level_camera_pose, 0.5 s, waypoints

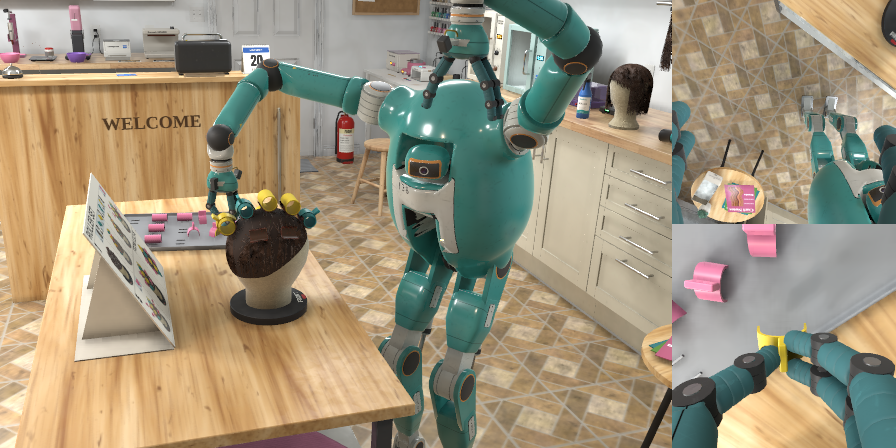R -297 647 1813, 0 100 2, 90 0 -43, 1, tips 0 -10 145, 12 8 146, -12 8 146. L 234 225 1284, 0 100 0, -73 0 68, 126, tips 0 75 145, 12 -74 147, -12 -74 147. Base. Camera 722, 1 34 94, 100 -2 0
R426662703500600502590500457001t500500500i500500500m500500500 L558556571500600500427500568126t500500500i500500500m500500500 B500500500

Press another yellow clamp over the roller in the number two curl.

R436642689494600499595506469000t500510495i500492496m500491496
